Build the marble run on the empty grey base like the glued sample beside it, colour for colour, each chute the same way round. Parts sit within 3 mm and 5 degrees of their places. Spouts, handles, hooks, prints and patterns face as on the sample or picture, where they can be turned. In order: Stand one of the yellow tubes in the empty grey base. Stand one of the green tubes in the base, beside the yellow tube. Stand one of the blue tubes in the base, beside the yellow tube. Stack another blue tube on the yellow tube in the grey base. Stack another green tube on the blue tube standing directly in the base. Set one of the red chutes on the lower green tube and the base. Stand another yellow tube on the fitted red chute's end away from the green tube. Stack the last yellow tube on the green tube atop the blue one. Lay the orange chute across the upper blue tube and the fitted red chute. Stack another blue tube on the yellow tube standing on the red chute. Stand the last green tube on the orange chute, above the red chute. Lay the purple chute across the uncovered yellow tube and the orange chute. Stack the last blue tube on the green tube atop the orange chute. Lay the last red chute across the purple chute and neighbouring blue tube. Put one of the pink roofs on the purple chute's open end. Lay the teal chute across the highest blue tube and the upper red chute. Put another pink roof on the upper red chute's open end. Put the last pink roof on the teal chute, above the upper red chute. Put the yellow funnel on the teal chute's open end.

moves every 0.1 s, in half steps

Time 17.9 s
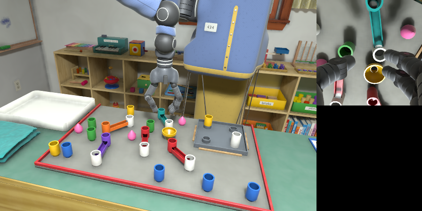C526 R506605459501600501600499508046t500465676i515534678m485534678e425476514

R427524490499502504500e467522539
R463534496e480526516
R490528499e491522501
Re496512499
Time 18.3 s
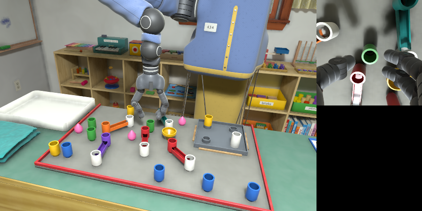C526 R496612457500600500600500507046t500465676i515534678m485534678e420481519

R504500501
hold
hold
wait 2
R504496501
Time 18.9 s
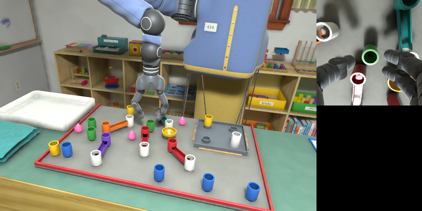C526 R496612458500600500600500507046t500465676i515534678m485534678e421481518

hold
hold
R504500501i500499500m500499500
R504512501t500505500i500495500m500495500
R504526501
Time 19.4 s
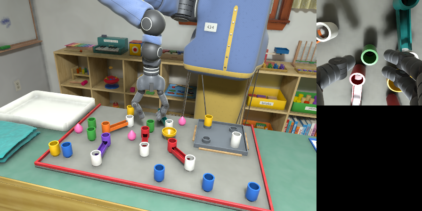C526 R496613458500600500600500507045t500466676i515532678m485532678e421482518

R502534501i500495500m500495500
R503534499t500505500i500495500m500495500
R504526501t500505500i500495500m500495500e494518498
R504516501i500495500m500495500e499510497
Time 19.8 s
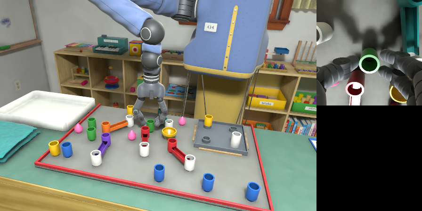C526 R496620458500600500600500507032t500472676i515526678m485526678e421486516

Rt500505500i500495500m500495500
R502500501t500504500i500495500m500495500
Rt500499500i500495500m500501500
Rt500505499i500496499m500496499
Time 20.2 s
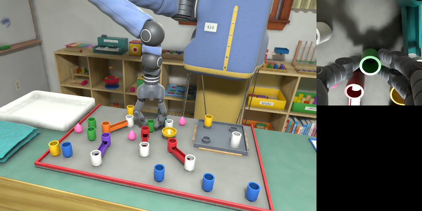C526 R496621458500600500600500507026t500475677i515522679m485523678e421487515

R502496501t500515494i500489496m500489496
R502482501t500524490i500484493m500483493
R506462502t500518493i500487495m500487495
R516438501t500518494i500486495m500486496
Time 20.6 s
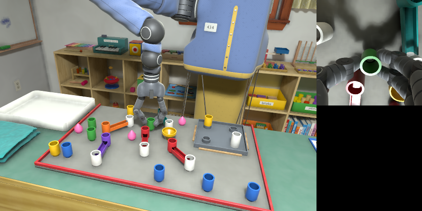C526 R496618458500600500600500507022t500477676i515521678m485522677e421485516

R532422500m500486496e511452504
R559428501t500519492i500485494m500485495e525454483
R584446502501500498500t500522491i500483494m500483494e539468461
R601470501t500524490i500481493m500481493e548482442
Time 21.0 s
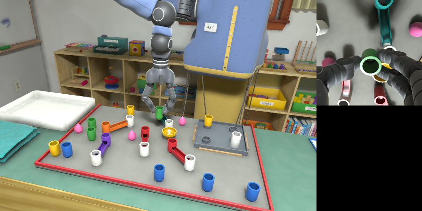C526 R507604458500600500600500507022t500477676i515521678m485522678e426475513

R608486501t500525489i500480492m500480492e556490431
R609494504
R609494504
R607494503501500498500e566502432
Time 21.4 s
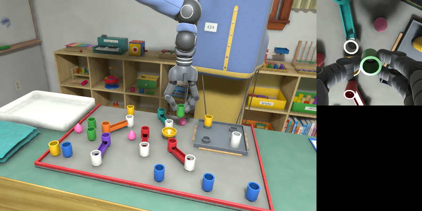C526 R529602458500600500600500507022t500477676i515521678m485522678e440473497

R607494503e572498434
R609494504e574502435
R609494504501500498500e575506437
R607496503e578504440
